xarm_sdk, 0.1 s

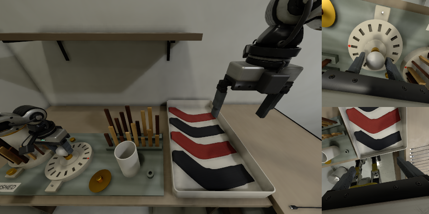R 353 -197 375, 0 0 -100, 0 -100 0, 110. L 401 450 107, 0 0 -100, 3 100 0, 55. Base. Camera 128 2 548, 82 2 -58, 2 -100 0
right.set_servo_cartesian([352.7, -196.7, 375.3, -180.0, 0.0, 0.0])
right.set_gripper_position(850)
left.set_servo_cartesian([400.8, 449.5, 107.1, -180.0, 0.1, 178.1])
left.set_gripper_position(422)
base.move(0.0, 0.0, 0.0)

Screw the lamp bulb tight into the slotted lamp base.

right.set_servo_cartesian([352.8, -196.7, 375.4, -180.0, 0.0, 0.0])
left.set_servo_cartesian([400.9, 449.2, 107.2, -180.0, 0.1, 205.6])
base.move(-0.1, 0.1, 0.0)
